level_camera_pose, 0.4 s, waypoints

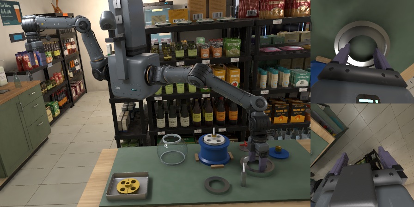R -689 207 1390, 0 100 0, -85 0 52, 94. L 425 680 967, 0 100 0, 17 0 -99, 70. Base. Camera 716, -2 34 94, 100 7 0
R328552597500600500415500552094 L606670492500600500517500401070 B500500500

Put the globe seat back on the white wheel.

R328552598 L606664492500600500516500401075
